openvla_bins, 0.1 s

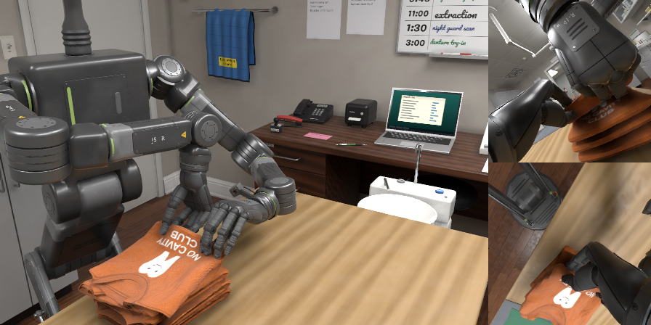R -155 143 909, -49 80 -36, 41 57 71, 2, tips 15 34 125, 21 52 126, 4 51 127, -13 48 122, -27 49 110. L -68 165 845, -49 79 -36, 40 57 71, 2, tips 15 -36 125, 20 -54 126, 7 -53 127, -13 -50 123, -28 -49 110. Base. Camera 543, -2 -94 -34

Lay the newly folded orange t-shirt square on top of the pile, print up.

128 128 128 128 128 128 0 126 110 135 129 143 132 127 140 130 128 138 129 128 137 128 128 128 128 128 128 128 0 126 146 135 129 114 132 128 116 130 128 119 128 127 119 128 128 128 128
